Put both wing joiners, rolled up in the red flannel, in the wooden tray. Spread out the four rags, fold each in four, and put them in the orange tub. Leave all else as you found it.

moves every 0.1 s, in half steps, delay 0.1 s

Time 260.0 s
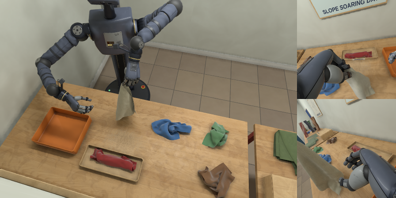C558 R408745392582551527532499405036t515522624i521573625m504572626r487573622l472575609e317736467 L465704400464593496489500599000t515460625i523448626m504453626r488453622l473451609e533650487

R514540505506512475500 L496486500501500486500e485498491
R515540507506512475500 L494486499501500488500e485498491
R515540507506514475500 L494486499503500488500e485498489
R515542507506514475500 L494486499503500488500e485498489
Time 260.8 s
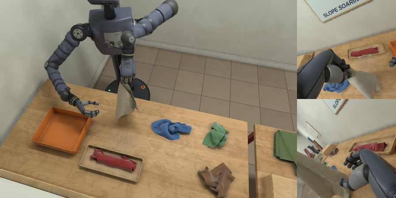C558 R414761394598518513513499401036t515522624i521573625m504572626r487573622l472575609e320754478 L463698399483598499489500599000t515459625i523448626m504453625r488453622l473451609e526649483

R506514501501504492500 L498496498500500496500
hold
hold
hold
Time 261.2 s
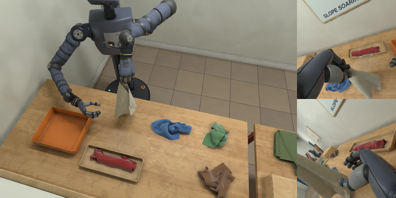C558 R415763394599513511511500401036t515522624i521573625m504572626r487573622l472575609e323759480 L463698399485599499489500599000t515459625i523448626m504453625r488453622l473451609e524648483

hold
hold
hold
hold
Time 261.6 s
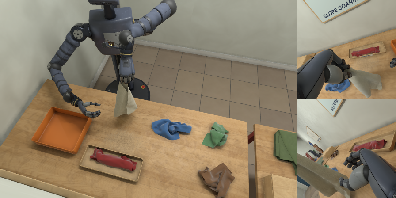C558 R415763394599513511511500401036t515522624i521573625m504572626r487573622l472575609e323759480 L463698399485599499489500599000t515459625i523448626m504453625r488453622l473451609e524648483

hold
hold
hold
L500498502500508500500
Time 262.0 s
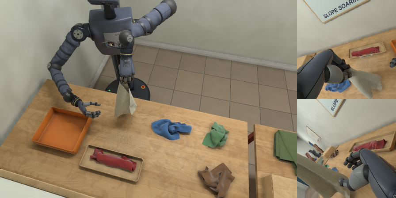C558 R415763394599513511511500401036t515522624i521573625m504572626r487573622l472575609e323759480 L463698399485599499489500599000t515459625i523448626m504453625r488453622l473451609e524648483

L500496502500518498500
L500496502498526498500
L500496502498530498500
L500494504498534498500
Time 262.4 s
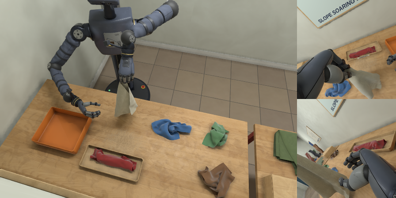C558 R415763394599513511511500401036t515522624i521573625m504572626r487573622l472575609e323759480 L463697399486599500504501600000t515459625i523448626m504453625r488453622l473451609e527650482

L500494504498536498500
L500496504498536498500
L500496504498536498500e517520490
L498496504498536498500
